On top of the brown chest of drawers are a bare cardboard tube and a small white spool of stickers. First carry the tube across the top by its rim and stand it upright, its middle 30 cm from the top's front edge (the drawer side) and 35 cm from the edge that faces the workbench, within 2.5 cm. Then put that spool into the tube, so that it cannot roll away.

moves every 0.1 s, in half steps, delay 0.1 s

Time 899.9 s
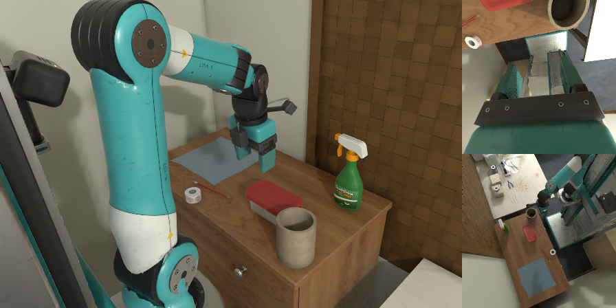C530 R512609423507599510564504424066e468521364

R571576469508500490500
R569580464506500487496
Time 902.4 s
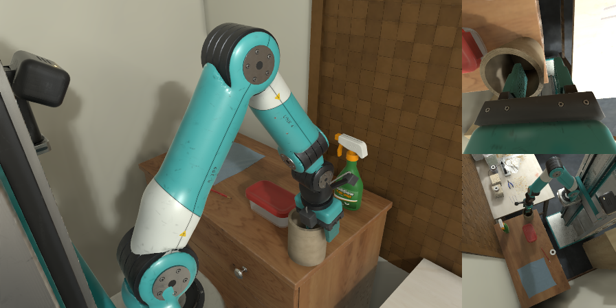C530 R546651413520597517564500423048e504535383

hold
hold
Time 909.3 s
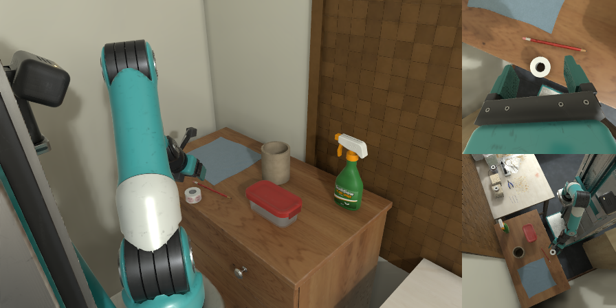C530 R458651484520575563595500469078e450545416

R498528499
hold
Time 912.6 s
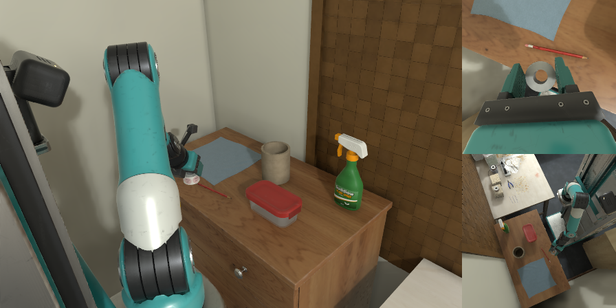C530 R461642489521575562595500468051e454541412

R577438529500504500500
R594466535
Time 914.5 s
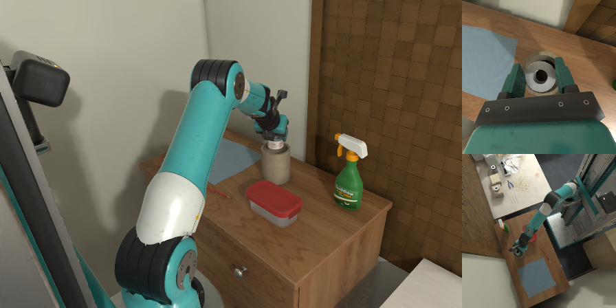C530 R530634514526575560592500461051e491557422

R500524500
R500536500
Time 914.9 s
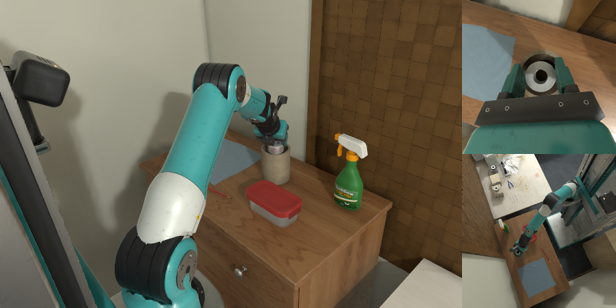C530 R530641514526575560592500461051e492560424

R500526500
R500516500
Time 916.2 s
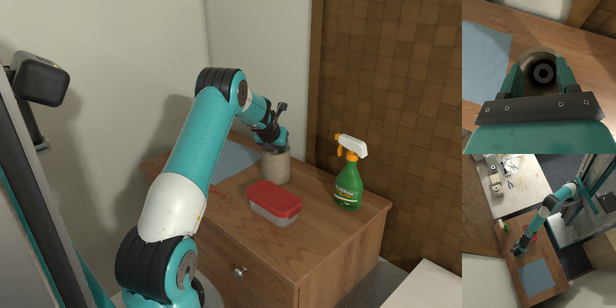C530 R530643514525576560592500461052e492561425

R498438493
R493428483
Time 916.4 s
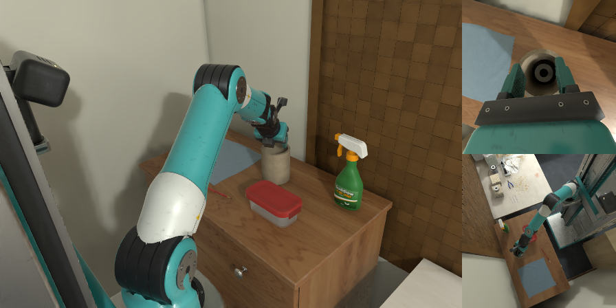C530 R530637513526575561592500461052e491557422

R482436458
R472450432500500500540
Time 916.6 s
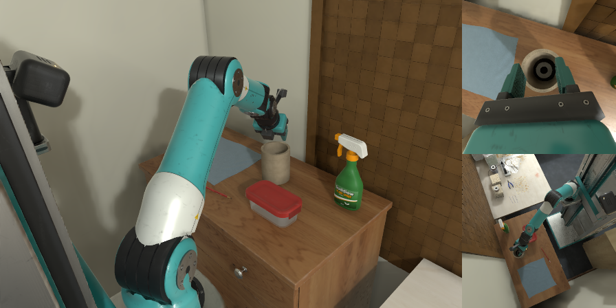C530 R528629509526575561592500461052e489551418

R467464422500500500540
R469472422499500502540
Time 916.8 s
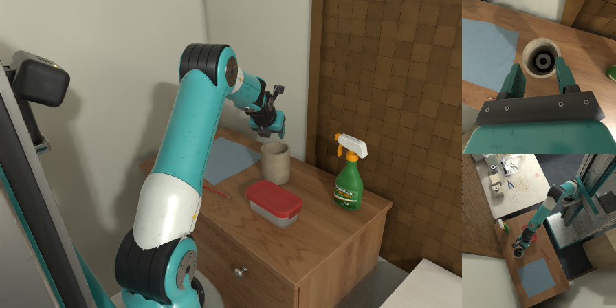C530 R524625501526575561592500461075e486544411

R476482439499500502519
R483488456
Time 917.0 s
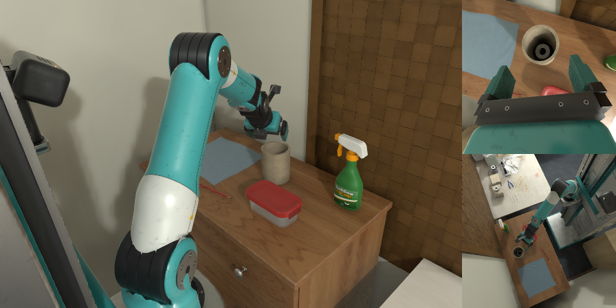C530 R521623494525575561592501461094e484539405

R490494480
R498498493
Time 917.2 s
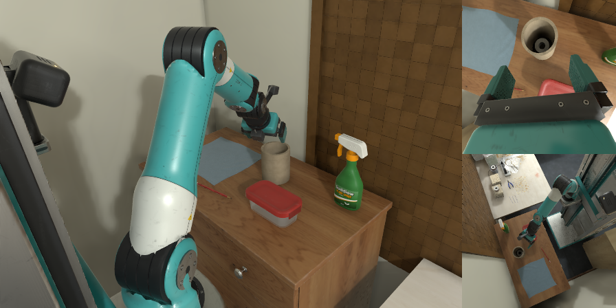C530 R520622491525575561592501461094e483537403

hold
hold
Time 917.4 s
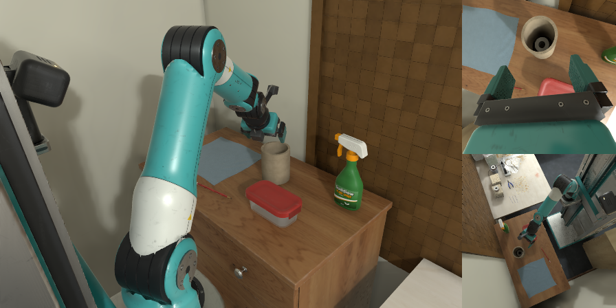C530 R520622491525575561592501461094e483537403

hold
hold
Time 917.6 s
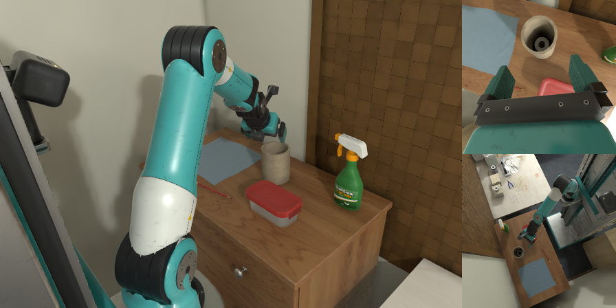C530 R520622491525575561592501461094e483537403

hold
hold
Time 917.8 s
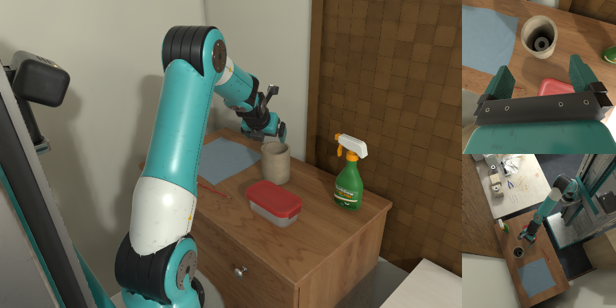C530 R520622491525575561592501461094e483537403

hold
hold
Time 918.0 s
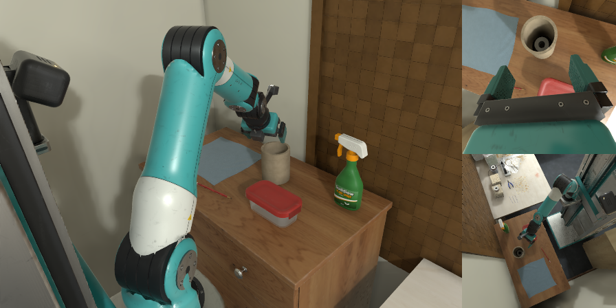C530 R520622491525575561592501461094e483537403

hold
hold
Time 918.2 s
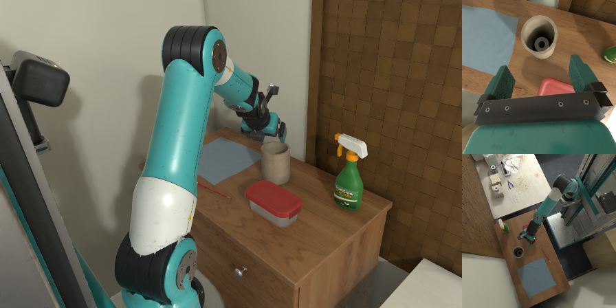C530 R520622491525575561592501461094e483537403

done
